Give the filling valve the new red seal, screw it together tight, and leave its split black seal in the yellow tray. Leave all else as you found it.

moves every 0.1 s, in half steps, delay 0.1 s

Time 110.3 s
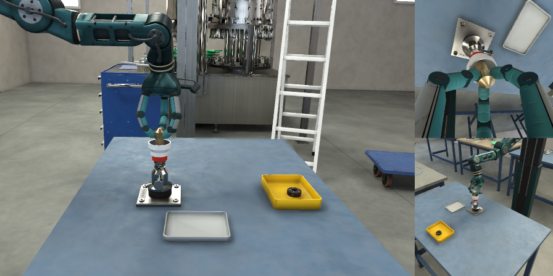C516 R472565462497596474486474405019t500485650i517510651m483510651e405496461

hold
Rt500535473i454474452m546474449
R496496491498508499500
R498496492498520499500
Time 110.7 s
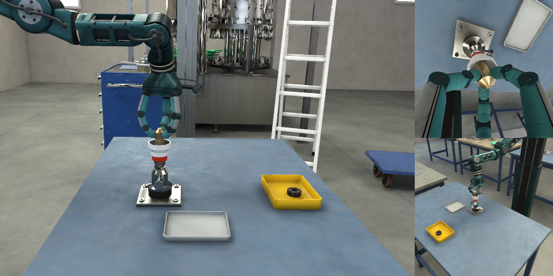C516 R472565462497597474484474405019t500485649i517510651m483510651e405497461

R498496492498532499500
R496496491498538499500t500534474i455475452m547474448
R494496490498538499500t500533476i455475452m547474448
R494496490498526499500t500532476i455475452m547474447
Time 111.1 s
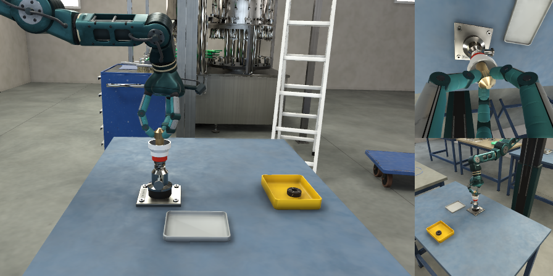C516 R472565462492597475466474410019t500487649i517510651m482510652e404497461

R492496490498514499500i455475452m548474447
R492496490t500531477i454476453m548474448
Ri454476452m548474447
R492496490498510499500i454476452m548474447
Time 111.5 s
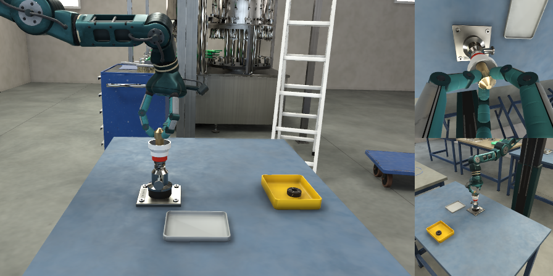C516 R472565462490597476460474412018t500487648i517510651m482511652e404497461

R492496490498522499500i454476452m548474447
R493496489498534499500i454476452m548475447
R493496489497540501500t500531478i454476452m548475447
R492496490499540502500i454477452m548475447
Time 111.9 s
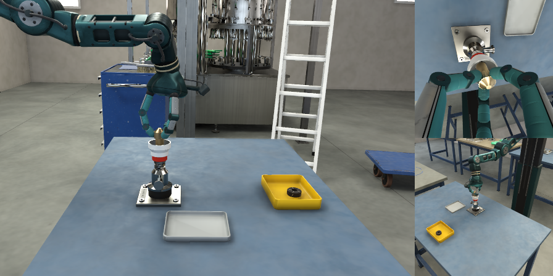C516 R473565462488597478449474418018t500487648i516509651m481511652e404497461

R492496490500530500500i454477452m549475446
Rt500532474m547473449
hold
R487496487
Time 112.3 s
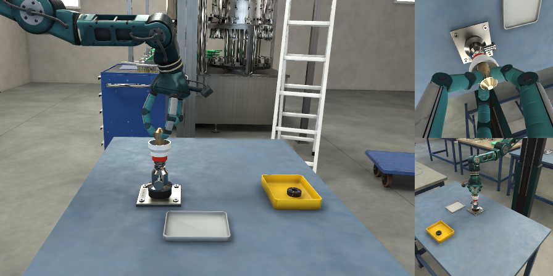C516 R473565462484597480439475425017t500490647i517510651m481511652e405497461

hold
hold
R488496486497534501500
R488496486497562501500
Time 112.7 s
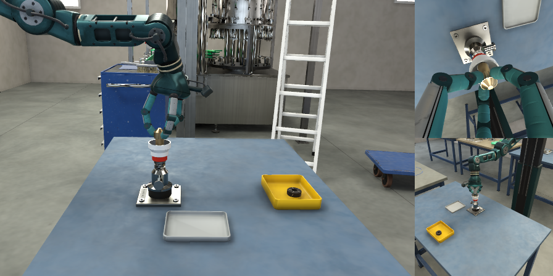C516 R473565462484597480437475427017t500491647i517510651m481511652e404497461

R486496485499576502500
R482496487502574501500t500527478
R478496487500548500500t500523481
hold
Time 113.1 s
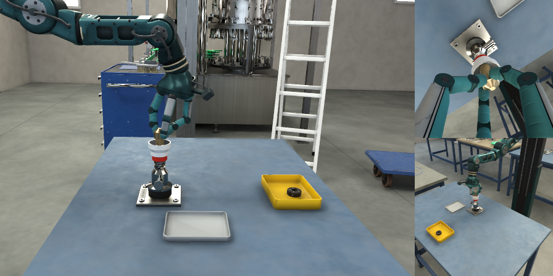C516 R475565462477597490410475464012t500498643i516509650m480512652e405497461

R470496492499508502500
hold
hold
Rt500516487i463479467m542476465
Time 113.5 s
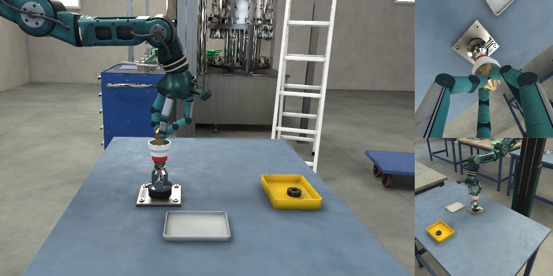C516 R475565462478597491409476466012t500498643i516509651m480512652e404498461

Rt500506496i485491492m517490492
Rt500499500i500500501m500500501
Rt500499500i501500500m499500500
R475500492t500500499i500500499m498501500
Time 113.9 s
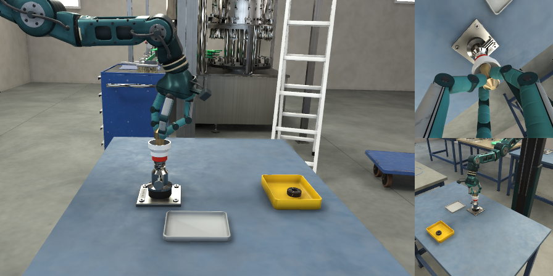C516 R474564462477597492409476467018t500493645i519511652m479512653e404498461

R481506493498502503500t500503497i499500498m498501499
Rt500499499i502501499m495503500
R489510496t500489502i509505500m493504500
Rt500483504i511506500m495503500
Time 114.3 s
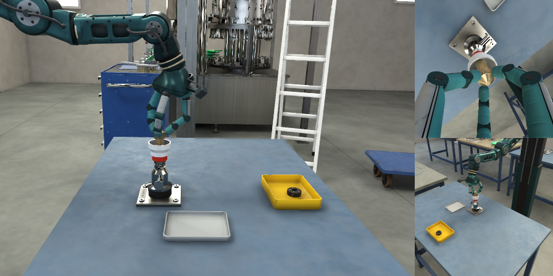C516 R473564461476597492409475468028t500485647i521512651m476514653e404498461

Rt500481505i507504501
Rt500490503i502501501
Rt500498501
hold
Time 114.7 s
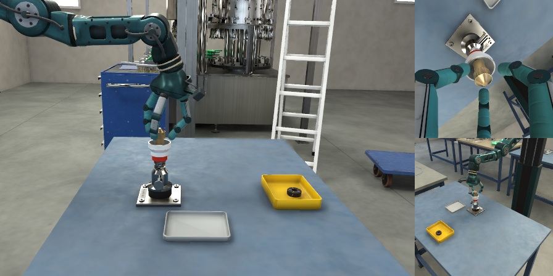C516 R471564461476597491409474468049t500466652i529517652m472516653e404499461

hold
hold
hold
hold
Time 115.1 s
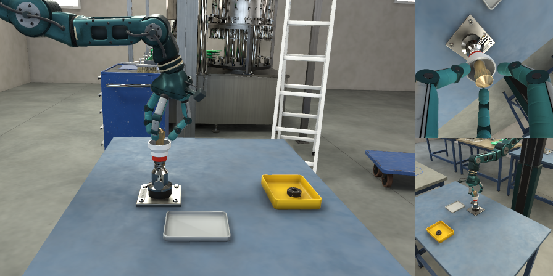C516 R472565461476597491409474468048t500468652i528516652m472516653e404499461

hold
R502500501500472500500
R501500503500442500500
R499500502497420501500
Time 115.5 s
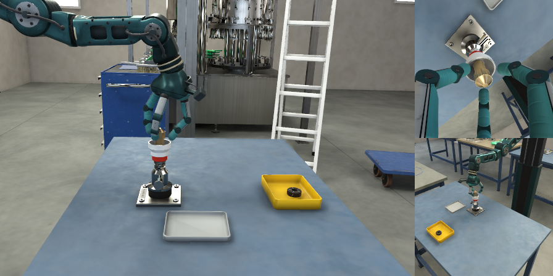C516 R472565461477597488414474456048t500468652i528516652m472516653e404498461

R499498502497408501500
R496498502498400499500
R496500502500402500500
R497502501500414500500
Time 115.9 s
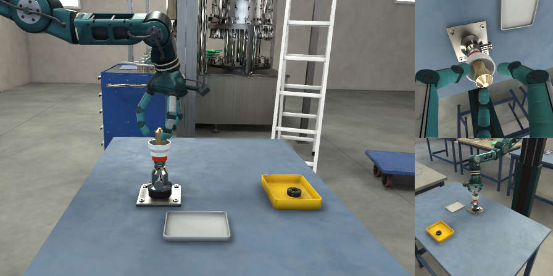C516 R471564461491596475460473412048t500468652i528516652m472516653e404497461

R500498500500430500500
R498500499500460500500
R498500499500486500500
hold
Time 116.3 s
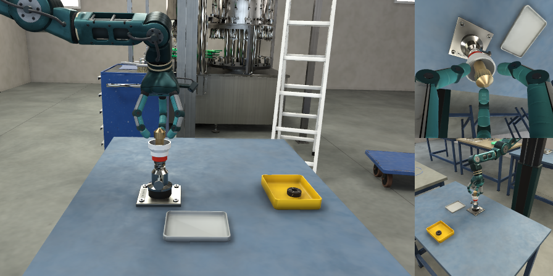C516 R472564461502596473499473404048t500468652i528516652m472516653e405496461

hold
R500498500497504501500t500502500i498499500m503498500
R502498501497506501500t500508500i493496500m508496500
R502500501500506500500t500511500i490494500m511494500
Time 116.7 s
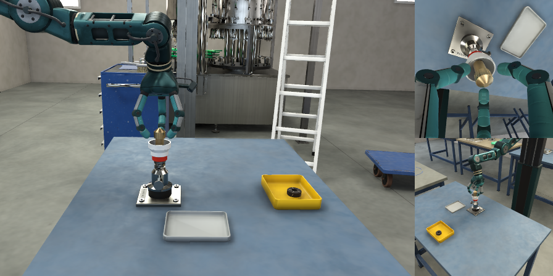C516 R471564461501596472498472404045t500469652i527516653m473515653e405496461

R500500500500506500500t500511500i489494500m510494500
R500500500500508500500t500504498i494496497m507496497
R500500500500512500500t500516492i480488488m521488487
R501500498500522500500t500529482i466480472m535480471
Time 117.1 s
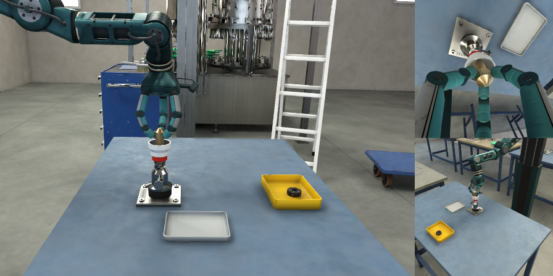C516 R471565461499596472493472404024t500478652i518510652m483510652e405496461

R503498499500534500500t500536475i459476461m542476459
R503496499501540498500m541476460
R503496499501540498500i460477462
R503496499500528500500t500534477
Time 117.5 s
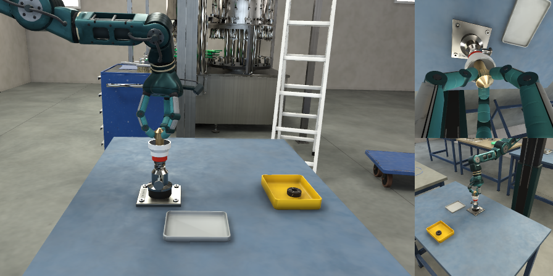C516 R472565461493596474471473408020t500481650i516509650m484509651e405496461

R501496498498514499500t500533478m542476459
hold
Rt500530479m542476458
R500496496498506499500
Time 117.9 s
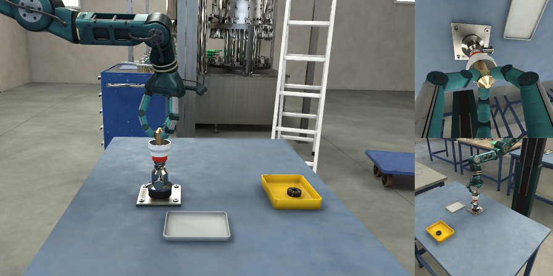C516 R472565462491596474465473411020t500483649i517510650m484510651e405496461

R500496496498518499500
R500494496500532500500
R499496495500538500500
R498496496500538500500t500529481i459477462m544475456
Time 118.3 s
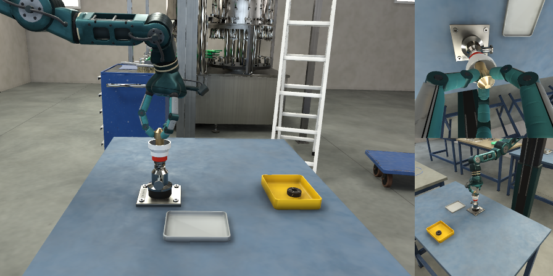C516 R472565461487596476453473416019t500485648i516509650m482510652e405495461

R495496497499526497500
Rt500528482i459478462m545475455
Ri459478462m545475455
R497496498499504502500i459478462m544476455
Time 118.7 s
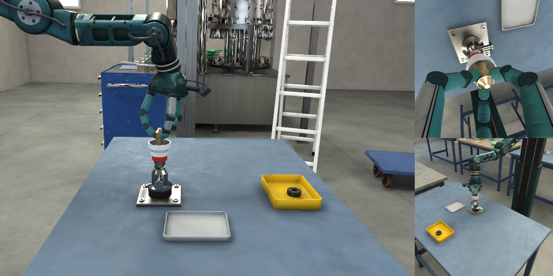C516 R472565461486596478442474423019t500484649i516509650m483510652e404497461

Ri459478462m545476455
Ri459479462m545476455
Rt500522487i466483474m537480469
Rt500508496i487493493m515492492
R497494498t500499500i500500501m500500501
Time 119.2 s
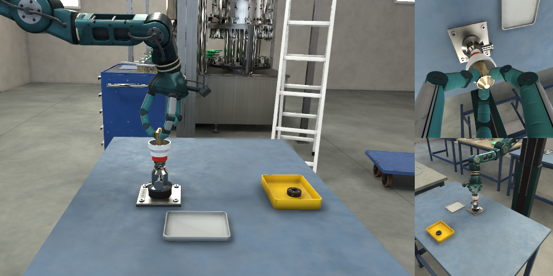C516 R472565461485596478442474423020t500484649i516509650m482510652e405496461

R497494498t500499500i501500500m499501500
Rt500499499i501500499m499501499
R498496499t500500499i501501499m498501499
R498494499t500495500i505503500m494504500
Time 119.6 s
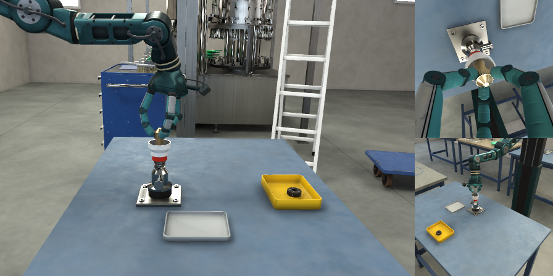C516 R472564461485596478441473424026t500479649i518511651m481511652e405497461

R498480499t500485502i512507501m489507500
R497466501t500477502i516509501m485509500
R495454501499496497500t500482502i514508501m487508500
R486454501498488492500t500492501
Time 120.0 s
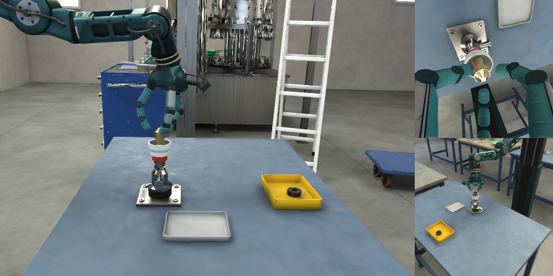C516 R472559461485596478441473424057t500461651i531518652m468518652e403499461

R472470500496478486500t500498501
R460486502495472481500i502501500
R454494503494466478500
R445496503491460472500
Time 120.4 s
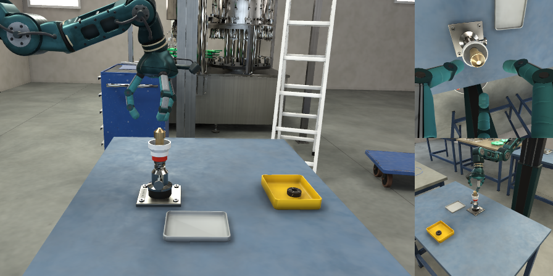C516 R466553461501597474452478415069t500457652i537521652m463521652e392516461

R437498500488452465500
R428498500486446461500
R419498499481440454500
R415498499477438449500
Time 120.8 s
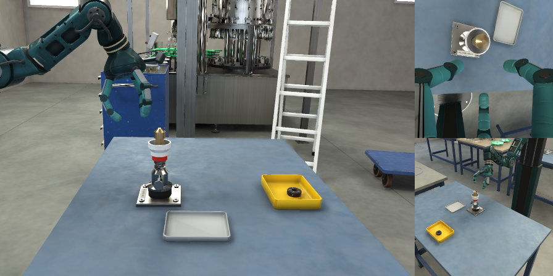C516 R453552461536589473479479404069t500457652i537521652m463522652e369535461

R415498499474440450500
R427498499473448454500
R447500499479462465500
R468500500485476478500
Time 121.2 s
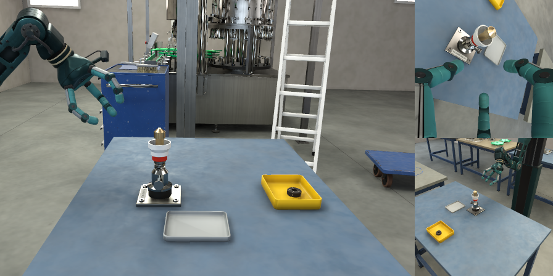C516 R437551461574565481509464407069t500457652i537521652m463522652e340545461

R487500502
hold
R502502501500500500500
hold
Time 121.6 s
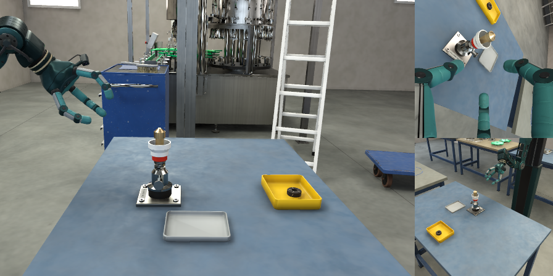C516 R435551461579559484513459410069t500457652i537521652m463522652e336546461

hold
hold
hold
hold
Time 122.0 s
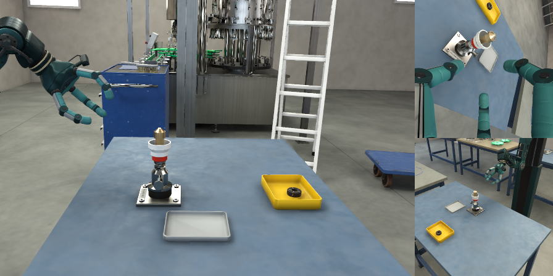C516 R435551461579559484513459410069t500457652i537521652m463522652e336546461

hold
hold
hold
hold
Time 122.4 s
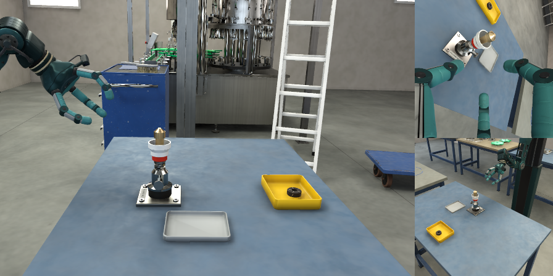C516 R435551461579559484513459410069t500457652i537521652m463522652e336546461

hold
hold
hold
hold
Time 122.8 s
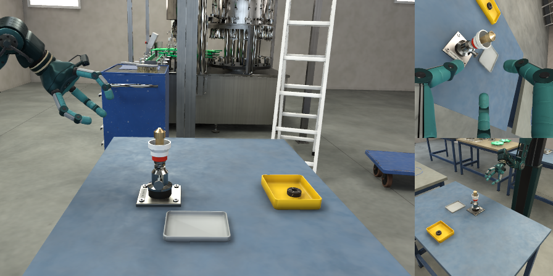C516 R435551461579559484513459410069t500457652i537521652m463522652e336546461

done
